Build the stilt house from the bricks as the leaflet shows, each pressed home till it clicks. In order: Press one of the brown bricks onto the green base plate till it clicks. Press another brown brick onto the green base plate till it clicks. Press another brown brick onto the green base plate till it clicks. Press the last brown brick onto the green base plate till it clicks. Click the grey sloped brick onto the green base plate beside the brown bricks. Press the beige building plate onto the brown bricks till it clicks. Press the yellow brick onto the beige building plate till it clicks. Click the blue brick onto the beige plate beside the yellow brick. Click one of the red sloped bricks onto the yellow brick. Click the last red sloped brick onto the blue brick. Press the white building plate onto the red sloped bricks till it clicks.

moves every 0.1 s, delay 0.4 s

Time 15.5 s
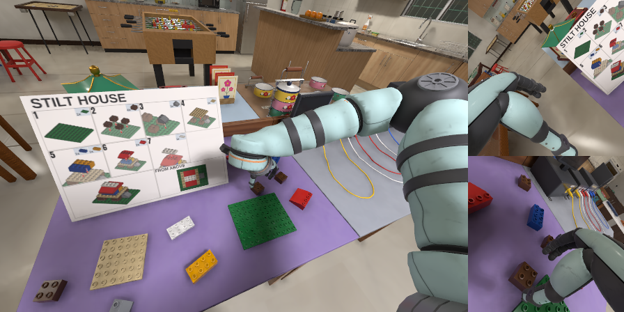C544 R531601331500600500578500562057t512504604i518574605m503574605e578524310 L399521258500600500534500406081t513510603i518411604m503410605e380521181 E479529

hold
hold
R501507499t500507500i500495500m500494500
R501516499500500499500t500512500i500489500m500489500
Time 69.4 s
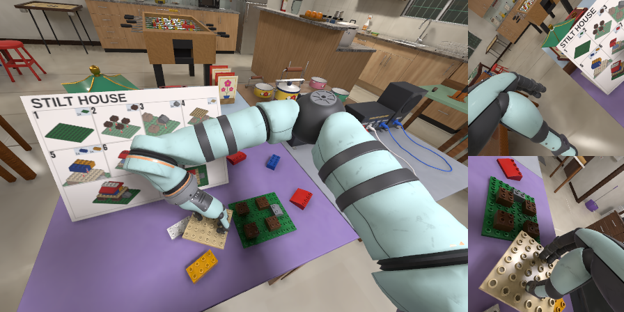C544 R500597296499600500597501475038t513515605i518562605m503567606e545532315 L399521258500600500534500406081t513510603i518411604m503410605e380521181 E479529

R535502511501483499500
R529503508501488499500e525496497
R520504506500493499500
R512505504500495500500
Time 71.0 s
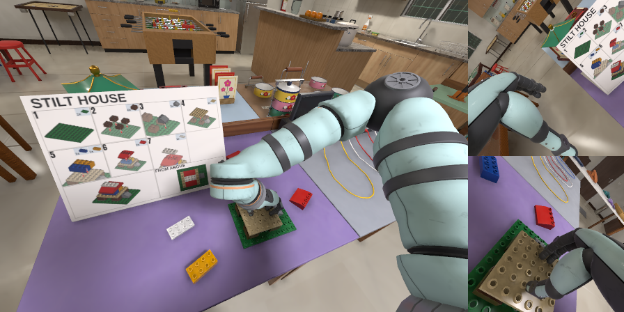C544 R528602306500600502598499522037t512515605i518562605m503567606e567525313 L399521258500600500534500406081t513510603i518411604m503410605e380521181 E479529

R501501497
R502500498
R503500500
R503501501
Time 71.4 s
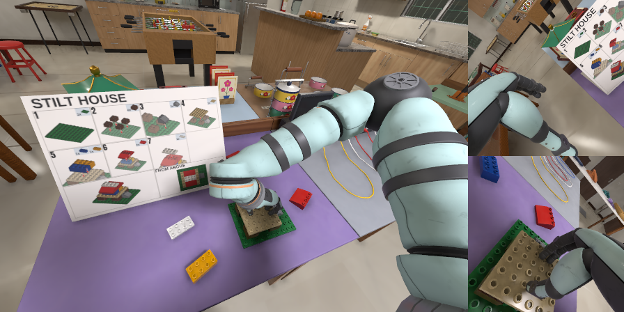C544 R528603306500600502598499522037t512515604i518562605m503568606e566526313 L399521258500600500534500406081t513510603i518411604m503410605e380521182 E479529

R502502500
R501504500
R500505500
R501506500
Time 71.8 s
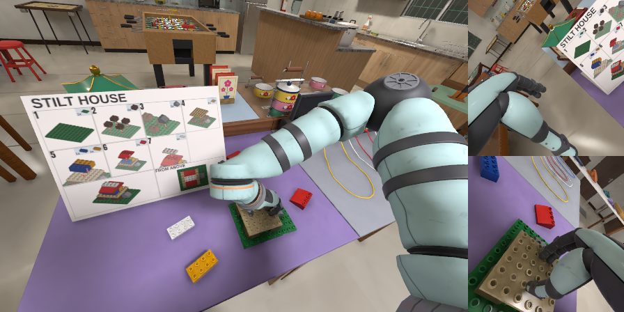C544 R528603306500600502598500522037t512514605i518562605m503567606e567526313 L399521258500600500534500406081t513510603i518411604m503410605e380521182 E479529

R501507500
hold
hold
R502508500498500503500
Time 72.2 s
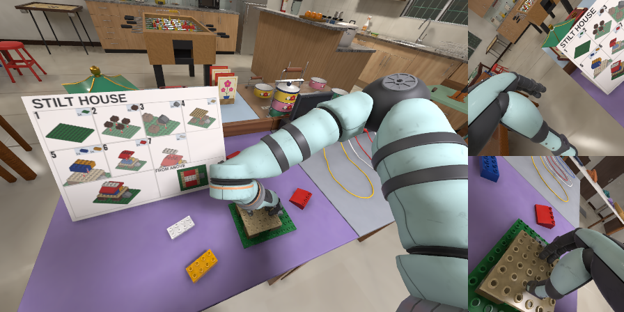C544 R528603306500600503598499522037t512515604i518562605m503568605e567526314 L399522258500600500534500406081t513510603i518411604m503410605e380521182 E479529

R502509500497500506500t501502500i499500500m500497500
R502511500497500508500t500497500i499505500m500501500
R502511500497499507500t500493500i499509500m500503500
R501511500498499501500t500492500i499510501
R500511500500500495500t501491500i499511501m500504501
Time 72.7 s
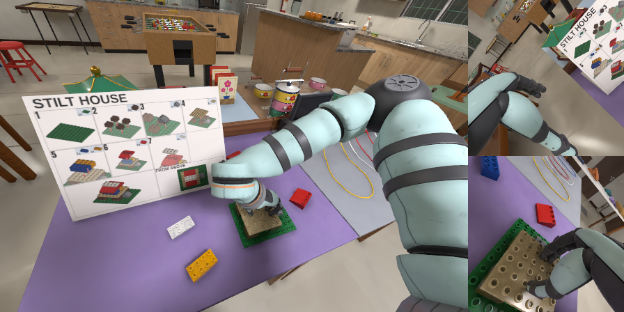C544 R528604306497600501598503521037t512515604i519562605m503568605e569527314 L399522258500600500534500406081t513510603i518411604m503410605e380521182 E479529

R499510499501500493500t501493500i499513502m500505502
R500510499501500492500t501493500i499514501
R501510500501501491500t501491501i499514501
R501509500501500491500t501491501m501502501
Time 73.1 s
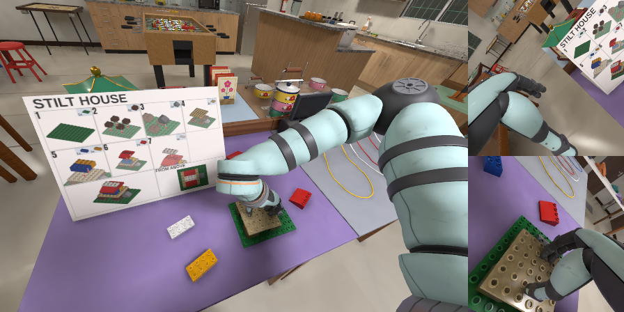C544 R528604307498600500598502522043t512512604i518564604m503570604e569527314 L399522258500600500534500406081t513510603i518411604m503410605e380521183 E479529

R501510500501500493500t502490501i500504500m500499500
hold
Rt501488501i500496499
Ri500495500
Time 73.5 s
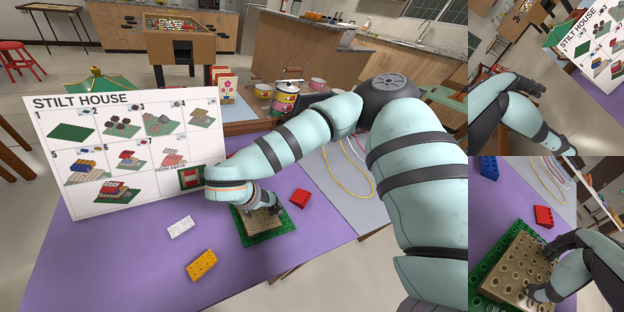C544 R527604306507600502597493522049t512511604i517573606m503573606e562526315 L399522258500600500534500406081t513510603i518411604m503410605e380521183 E479529

R502510501t501487501
R502506501499500499500t502487501
R502500501498500502500t502487501i500499500
R502495500498500504500t502486500
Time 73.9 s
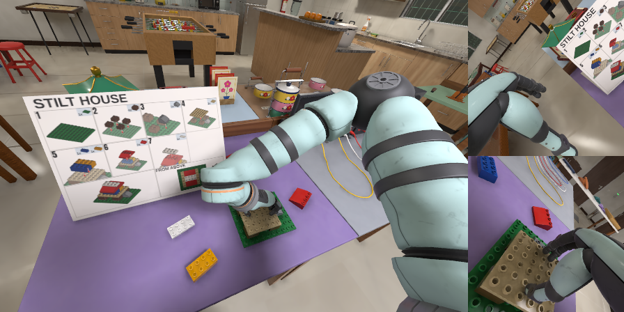C543 R527604307508600503597492521049t512511604i517573605m503572606e561526315 L399522258500600500534500406081t513510603i518411604m503410605e380521183 E479529

R502490499499499505500t501491499i500501500
R502491498t500505500i500498500m500498500
Rt499512500i500496500m500497499
Rt499500500i501500500m500500499
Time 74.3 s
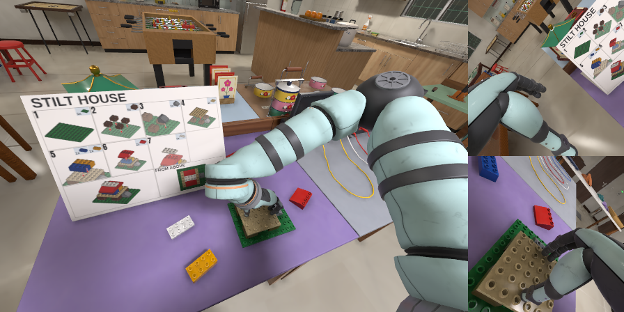C544 R528603306503600500598497521059t514500605i517571606m503572606e565525313 L399521258500600500534500406081t513510603i518411604m503410605e380521182 E479529

Rt499501499i500501500m500501500
Rt500501499i500502500
Rt500502500
Rt500504500
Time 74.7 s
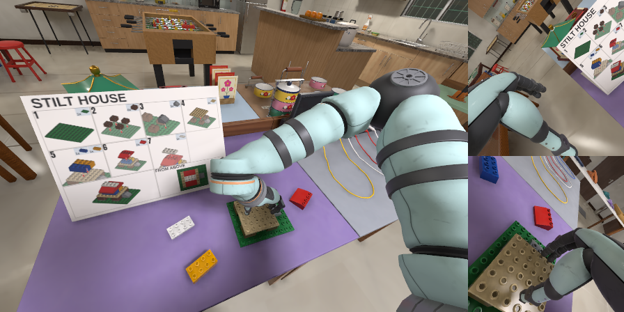C544 R528601306500600500597500522052t513505605i518569606m503570605e567524313 L399521257500600500534500406081t513510603i518411604m503410605e380521182 E479529

Rt500503500i500498500m500498500
Rt500501500i500501500m501500500
R501500500t500501500i500499500m500499500
Ri500501500m500501500
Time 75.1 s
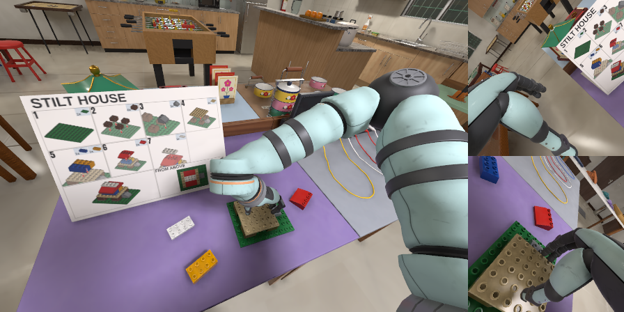C544 R528601306500600500597499522053t513505605i518571606m503571605e567524313 L399521257500600500534500406081t513510603i518411604m503410605e380521181 E479529

hold
R499495497t500494500i500507500m500507500
R496487494500499500500t500489500i500512500m500512500
R487485487500496500500t500484499i500516499m500516500
R476490478500491501500t500487499i500512499m500513500
R470495473500488500500i500507498
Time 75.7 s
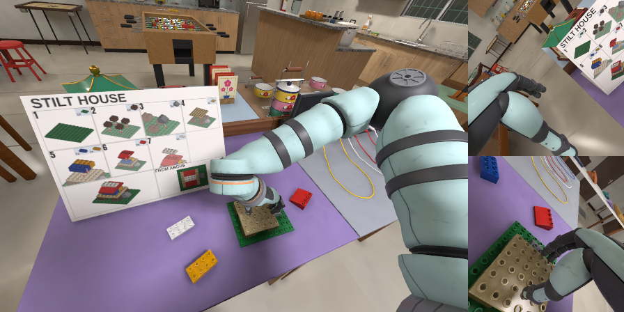C544 R528600305500600500597499522053t513506605i518572606m503572605e567524312 L399521257500600500534500406081t513510603i518411604m503410605e380521181 E479529

R468498472500487500500
R469499472499486500500
R470499472499486501500
R469499472499486501500e459506493
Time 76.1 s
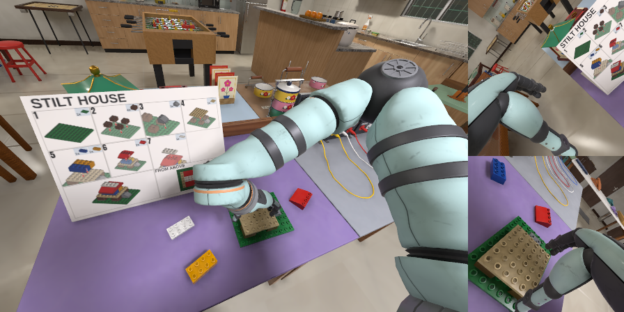C544 R518596297501600501594499534080t513491604i518588605m503589606e556521313 L399521258500600500534500406081t513510603i518411604m503410605e380521182 E479529

R469501472500486501500
R473504475500488501500
R479508480499491500500
R487511487499494500500
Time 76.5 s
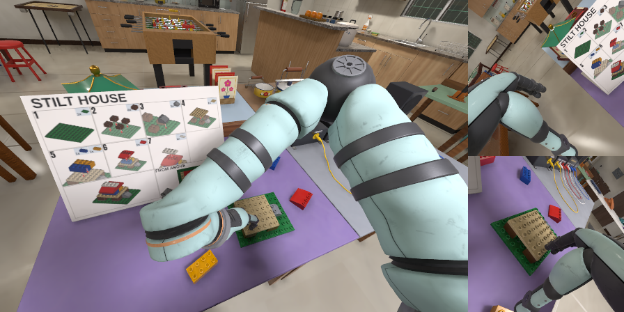C544 R504596285501600500585499553080t513490603i518586605m503589606e536522310 L399521257500600500534500406081t513510603i518411604m503410605e380521182 E479529

R494511493500497501500
R499507497500499501500
R501503499
R501500500
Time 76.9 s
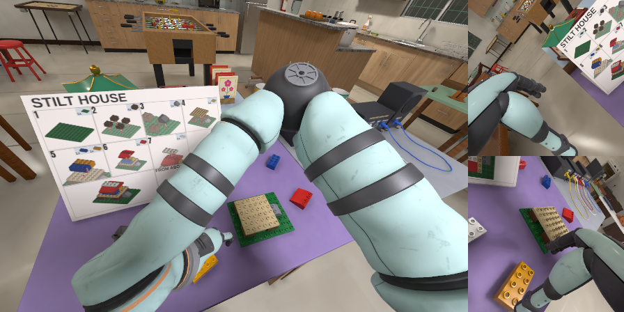C544 R494599276501600500576499565080t513490603i518586605m503589606e523525306 L399521258500600500534500406081t513510603i518411604m503410605e380521182 E479529

hold
hold
hold
hold
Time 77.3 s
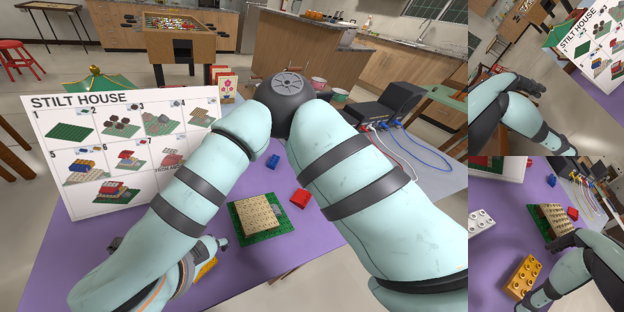C544 R494602276500600500576500565080t513490603i518586605m503589606e521527305 L399521258500600500534500406081t513510603i518411604m503410605e380521182 E479529

R501498500
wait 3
R501508499t500510501i500496500m500495500
R501516499500501500500t500515501i500491500m500489500
R501516499t500515501i500491500m500489500
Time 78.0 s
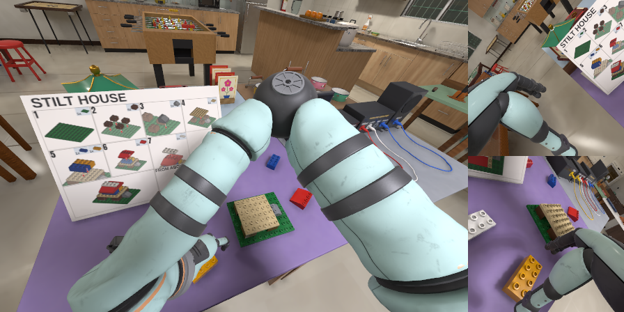C544 R494602276500600500576500565080t513490603i518586605m503589606e521527305 L399521258500600500534500406081t513510603i518411604m503410605e380521182 E479529

R501513499t500512500m500489500
R501508499500500501500t500505500i500493499m500489500
R502504500t500505500i501500500m500500499
R502502500t500510500i500497501m500501500
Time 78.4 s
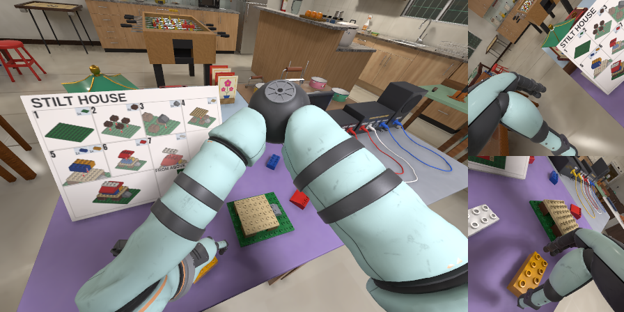C544 R494608276501600500576500565061t513504605i517576606m503579606e520531306 L399521258500600500534500406081t513510603i518411604m503410605e380521182 E479529

Rt500514500i500496501m500499500
Rt500514500i499493500m500497500
Ri500492500m500495500
R502498500t501514499i500491500
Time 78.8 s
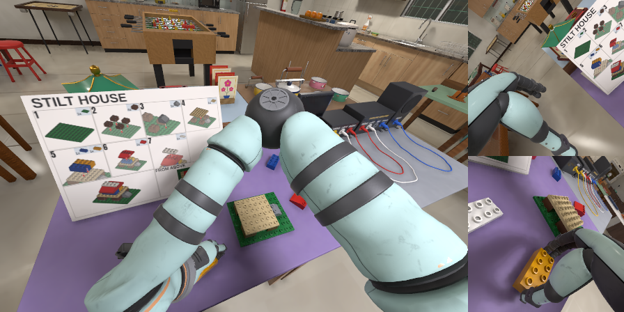C544 R493610276500600500576500565061t513504604i518577606m503577605e519533306 L399521258500600500534500406081t513510603i518411604m503410605e380521182 E479529

R502488500500501500500t501515499i500490500m500495500
R503476502500502500500t501517499m500495500
R510467509500504500500i499489500m500494499e521478505
R518465517500507500500t501519498i499488500e532477508
R527476526500509500500
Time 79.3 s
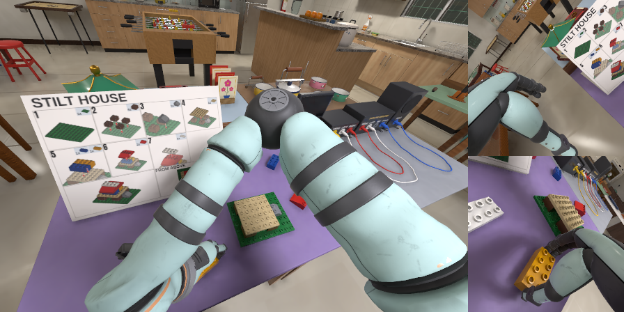C544 R494608276500600500577500564059t513506605i518577606m503578605e520532306 L399521258500600500534500406081t513510603i518411604m503410605e380521182 E479529

R533489532500510499500t502521498i500487500m500493500
R534496535500511499500
R534499535501511500500t502523497i500485500m500492500
R535500535501510500500
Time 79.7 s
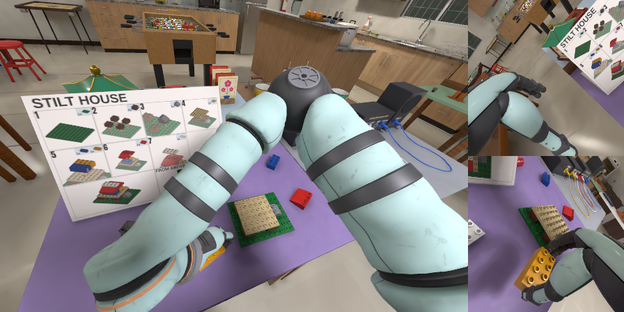C544 R499596281499600500581501558058t513506605i517577605m503577605e534522310 L399521258500600500534500406081t513510603i518411604m503410605e380521182 E479529

R534500534501510499500t501525497i499483500
R529501529501508499500t501526496m501491499
R523503523501505499500
R516505515500503500500
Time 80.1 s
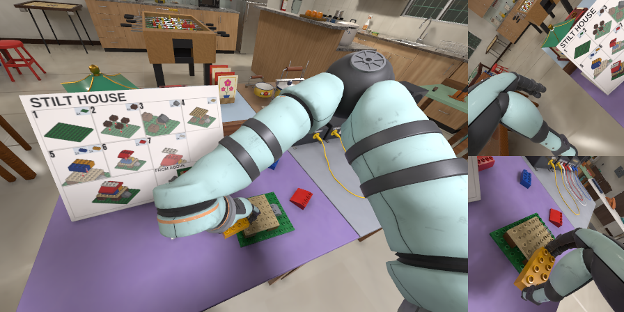C544 R513594297499600500590501544058t513506605i518577605m503577605e555519312 L399521257500600500534500406081t513510603i518411604m503410605e380521181 E479529

R509506508500502500500
R505504503
hold
hold
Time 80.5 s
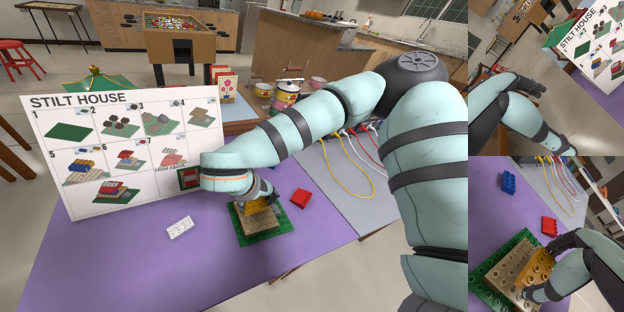C544 R525596308500600500594500535058t513506605i517577606m503577605e566519311 L399521257500600500534500406081t513510603i518411604m503410605e380521181 E479529

hold
hold
R497501500500501500500
R495504500
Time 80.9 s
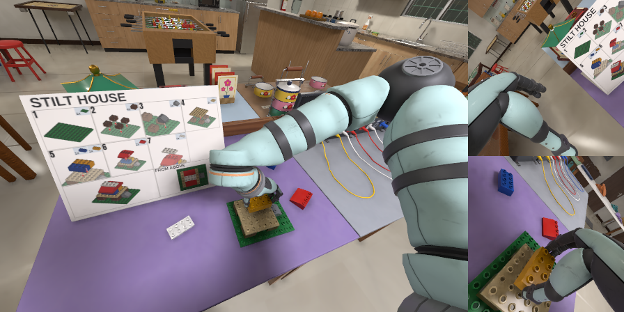C544 R526598310500600500594500534058t513507605i517577606m504577605e567520311 L399521257500600500534500406081t513510603i518411604m503410605e380521182 E479529

R496505500500501501500
R498505500500501501500
R501503500
R502501500
R501500500
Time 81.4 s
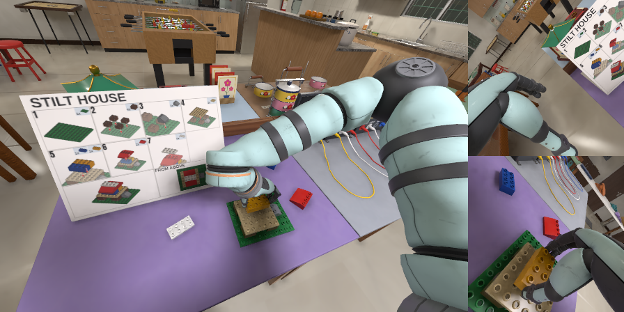C544 R525599310500600500595500533058t513507605i517577606m504577605e565521312 L399521257500600500534500406081t513510603i518411604m503410605e380521182 E479529

R499500501
R499500500
R499500498
R501500497
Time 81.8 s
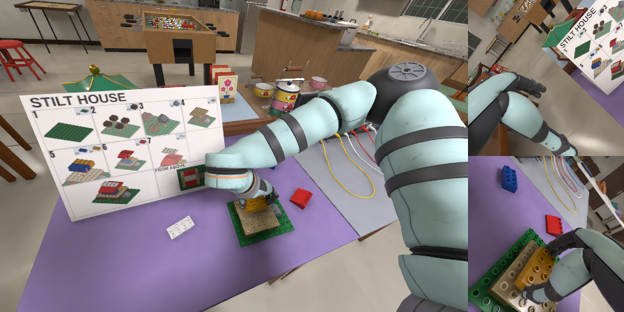C544 R524600310500600500595501532058t513507605i517577606m504577605e565522312 L399521257500600500534500406081t513510603i518411604m503410605e380521182 E479529

R503500497
R504500499
R504501501
R502502501
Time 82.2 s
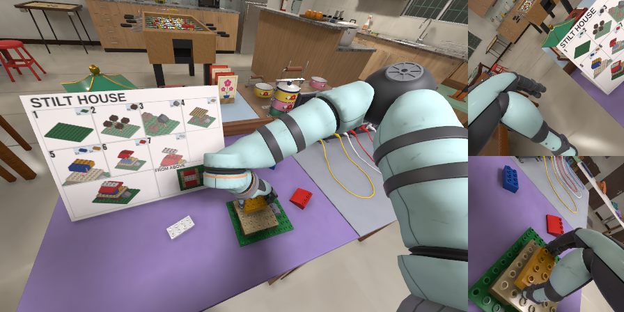C544 R524601310500600500595500532058t513507605i517577606m504578605e564522312 L399521257500600500534500406081t513510603i518411604m503410605e380521182 E479529

R500504500
R500505500
R500506500t501525496i500481500m500490500
hold
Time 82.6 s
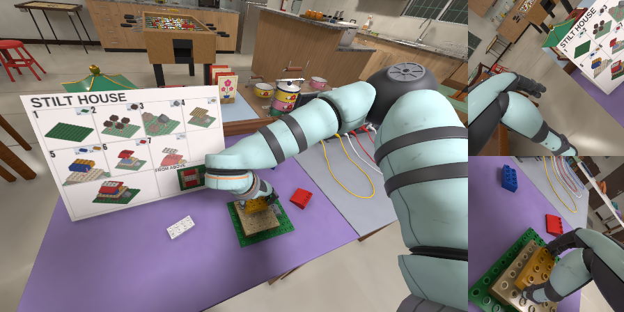C544 R524601310500600500595501532058t513507605i517577606m504577605e565522313 L399521257500600500534500406081t513510603i518411604m503410605e380521182 E479529

R501506500t501526496i500483500m500491500
hold
hold
R501507500t502530494i500479499m500489499
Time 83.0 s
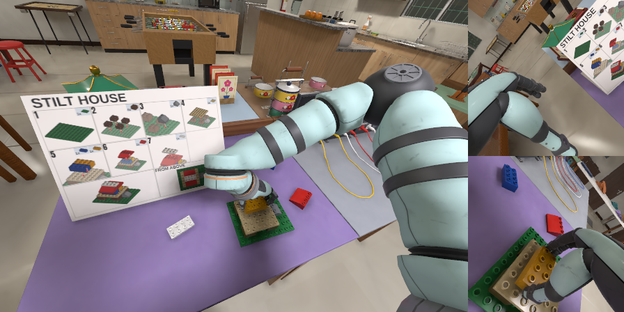C544 R524601311500600500595500532058t513507604i517578606m503578605e564523313 L399521258500600500534500406081t513510603i518411604m503410605e380521182 E479529

R501508500t503535491i500476498m500487499
R501510500i500475498m500486499
R501510500t503535491
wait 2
Rt502533492i499476499m501486499
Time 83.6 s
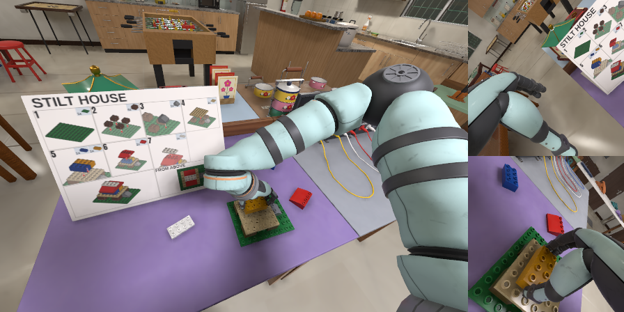C544 R524602311500600500595500532057t513508604i518578605m503579605e564523313 L399521258500600500534500406081t513510603i518411604m503410605e380521182 E479529

hold
R502507500t501524496i500482500m500490500
R502503500t500508499i500494500m500497500
R502498500t500499500i500501500m500501500
R501498500
Rt500499500i500502500m500502500
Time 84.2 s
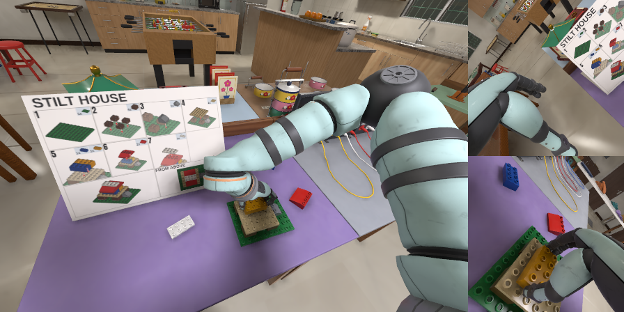C544 R524602311500600500595500532058t513508604i517578605m503579605e564523314 L399521258500600500534500406081t513510603i518411604m503410605e380521182 E479529

Rt500499500i500502500m500502500
Rt501495500i500506500m500506500
Rt500486500i500507500m500509501
Rt500488500
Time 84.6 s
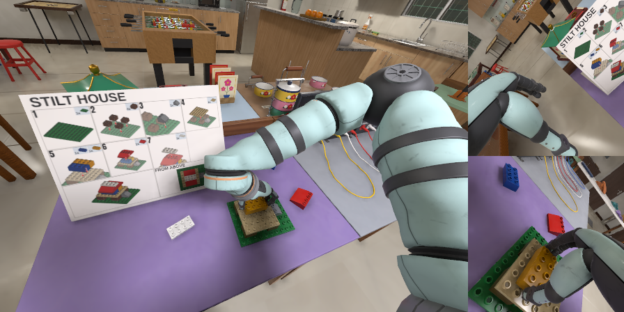C544 R524602310500600499595500532062t512506604i517580605m503580604e564523312 L399521257500600500534500406081t513510603i518411604m503410605e380521181 E479529

Rt500493500m500503500
R501497500t500496500i500501500m500501500
R502486501t500496499
R504476505500498500500t500497499e510486494
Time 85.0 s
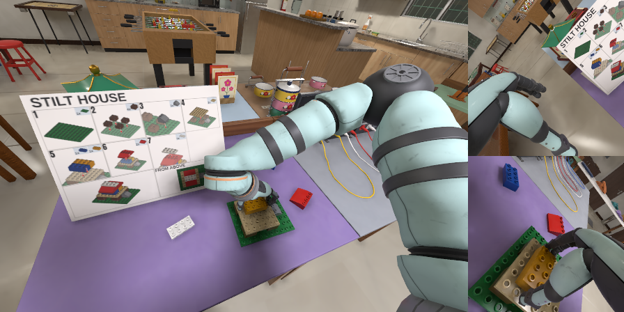C544 R524602310500600500595501532080t513494604i517588605m503589605e564523313 L399521257500600500534500406081t513510603i518411604m503410605e380521182 E479529

R511477519500493500500e518484491
R518482534500488500500e524485489
R522490542500485500500e527492490
R523496544501483500500
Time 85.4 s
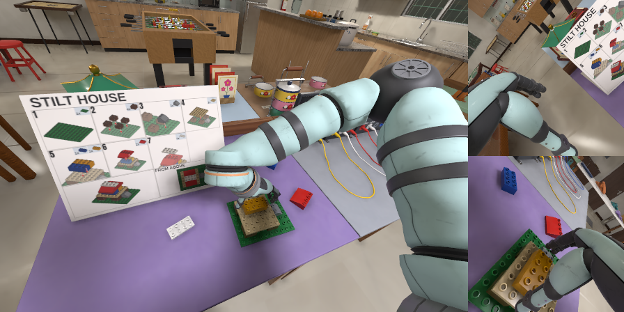C544 R525596311500600499594501533080t513490603i517588605m503590605e567519311 L399521257500600500534500406081t513510603i518411604m503410605e380521181 E479529

R522499543501482500500
R522499543501481500500
R522499543501481500500
R522500543501481500500
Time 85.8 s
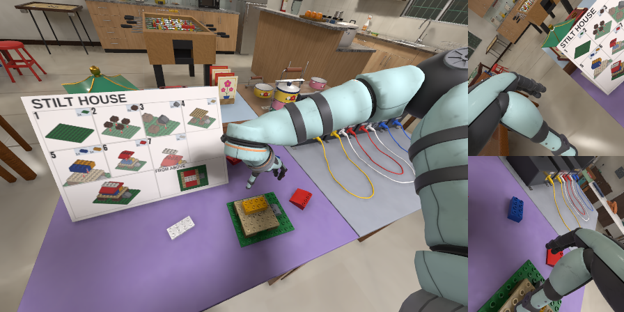C544 R533592329500600499585501552080t513490603i517588605m503590605e578515307 L399522258500600500534500406081t513510603i518411604m503410605e380521181 E479529

R522503543501482500500
R522507542502484500500
R517514533502487500500
R511519521501491500500
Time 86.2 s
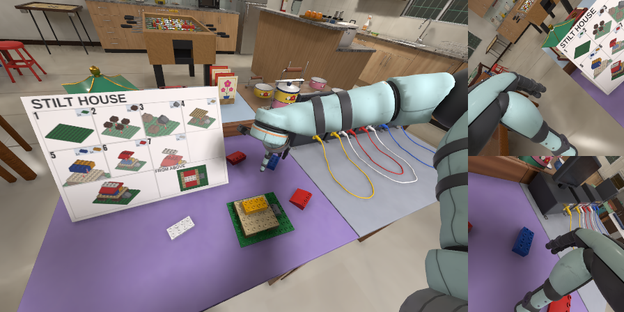C544 R542592348500600498567501574080t513490603i517588605m503590605e589517303 L399521258500600500534500406081t513510603i518411604m503410605e380521181 E479529

R506517510501494500500
R502513503501496500500
R501506500
hold
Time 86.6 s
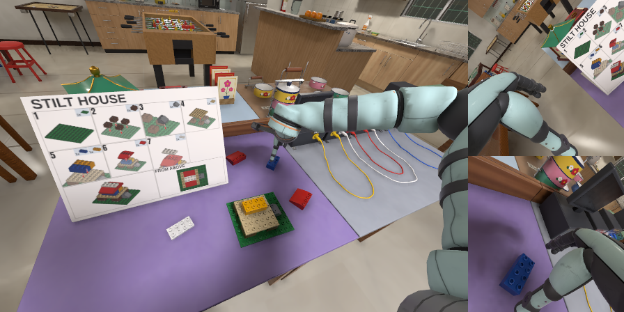C544 R549598362500600499552500586080t513490603i517588605m503590605e593522303 L399521258500600500534500406081t513510603i518411604m503410605e379521181 E479529

R500499499
hold
hold
hold
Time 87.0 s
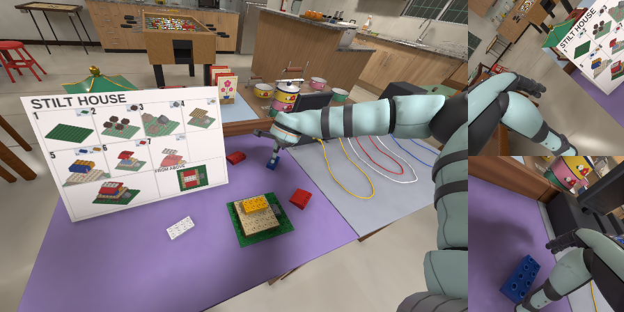C544 R550602363501600500549500587080t513490603i517588605m503590605e593524303 L399521258500600500534500406081t513510603i518411604m503410605e380521181 E479529

hold
R500498499
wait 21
R499508499500500501500t500508501i500496501m500496500
R498516498t500513501i500491501m500491500
R499517498t500515501i500489500m500488500
R500513499t500513500m500488500
R500508499t500506500m500488500
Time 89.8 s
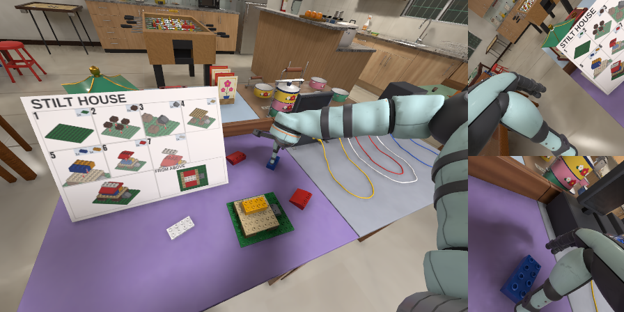C544 R549603363500600500549500587080t513490603i517588605m503590605e593525304 L399522258500600500534500406081t513510603i518411604m503410605e380521181 E479529

R500504499t500505500i500505500m501500500
Rt501515500i500497502m500499500
Rt502524498i500490502m500495500
Rt502525497i500486501m500491499
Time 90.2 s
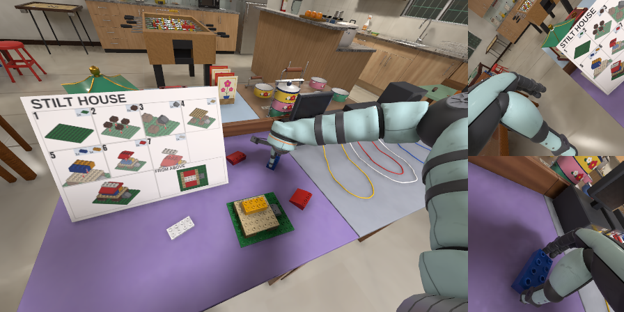C544 R549610363500600500549500587060t512504604i517577605m503577605e591528306 L399522258500600500534500406081t513510603i518411604m503410605e380521181 E479529

Rt501525496i500485500m500489499
R501497499m500488499
R501487499500502500500
R500473497500503500500
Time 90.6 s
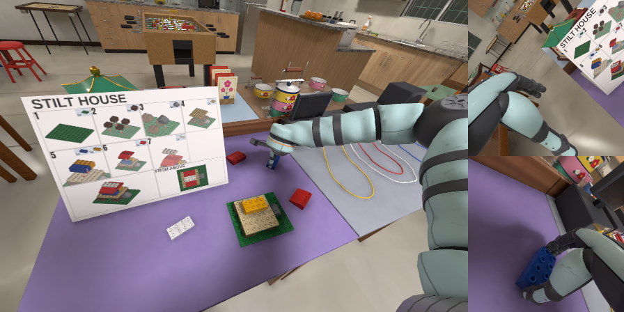C544 R549610363500600500549500587058t513507605i517578607m503579605e591528306 L399522258500600500534500406081t513510603i518411604m503410605e380521182 E479529

R497461491500506500500
R495455483500510500500
R490463470500512500500
R486475460500514500500
